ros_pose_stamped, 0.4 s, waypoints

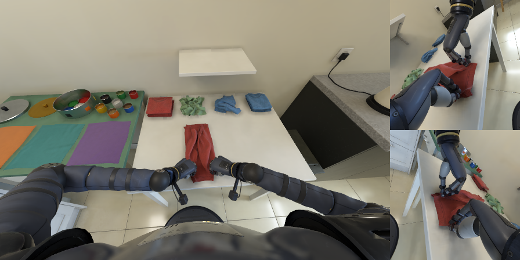R 338 -113 17, 9 11 -99, 64 76 14, 0, tips 14 39 125, 21 52 126, 1 50 126, -13 47 121, -27 49 109. L 337 -1 18, 9 -11 -99, -64 76 -14, 0, tips 14 -44 124, 23 -53 126, 4 -55 124, -13 -48 121, -28 -50 109. Base. Camera 123 -5 662, 60 -4 -80, -7 -100 0
right_pose: {position: {x: 0.3378, y: -0.1131, z: 0.0174}, orientation: {x: 0.342, y: 0.937, z: 0.067, w: 0.025}}
right_gripper: {position: 0.0000}
right_thumb: {thumb_x: 0.0140, thumb_y: 0.0390, thumb_z: 0.1248}
right_index: {index_x: 0.0208, index_y: 0.0522, index_z: 0.1261}
right_middle: {middle_x: 0.0015, middle_y: 0.0501, middle_z: 0.1260}
right_ring: {ring_x: -0.0129, ring_y: 0.0474, ring_z: 0.1211}
right_little: {little_x: -0.0273, little_y: 0.0488, little_z: 0.1088}
left_pose: {position: {x: 0.3367, y: -0.0006, z: 0.0178}, orientation: {x: -0.341, y: 0.937, z: -0.068, w: 0.024}}
left_gripper: {position: 0.0000}
left_thumb: {thumb_x: 0.0138, thumb_y: -0.0442, thumb_z: 0.1238}
left_index: {index_x: 0.0226, index_y: -0.0530, index_z: 0.1263}
left_middle: {middle_x: 0.0044, middle_y: -0.0554, middle_z: 0.1241}
left_ring: {ring_x: -0.0127, ring_y: -0.0479, ring_z: 0.1210}
left_little: {little_x: -0.0276, little_y: -0.0503, little_z: 0.1093}
base: {forward: 0.0000, left: 0.0000, turn_left: 0.000}

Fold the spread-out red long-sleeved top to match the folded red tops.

right_pose: {position: {x: 0.3393, y: -0.1120, z: 0.0147}, orientation: {x: 0.342, y: 0.937, z: 0.065, w: 0.024}}
right_thumb: {thumb_x: 0.0205, thumb_y: 0.0777, thumb_z: 0.1033}
right_index: {index_x: 0.0190, index_y: 0.0291, index_z: 0.1148}
right_middle: {middle_x: 0.0054, middle_y: 0.0363, middle_z: 0.1199}
right_little: {little_x: -0.0271, little_y: 0.0486, little_z: 0.1087}
left_pose: {position: {x: 0.3378, y: -0.0018, z: 0.0154}, orientation: {x: -0.342, y: 0.937, z: -0.066, w: 0.023}}
left_thumb: {thumb_x: 0.0198, thumb_y: -0.0793, thumb_z: 0.1030}
left_index: {index_x: 0.0183, index_y: -0.0295, index_z: 0.1146}
left_middle: {middle_x: 0.0049, middle_y: -0.0469, middle_z: 0.1201}
left_ring: {ring_x: -0.0128, ring_y: -0.0490, ring_z: 0.1213}
left_little: {little_x: -0.0276, little_y: -0.0510, little_z: 0.1093}
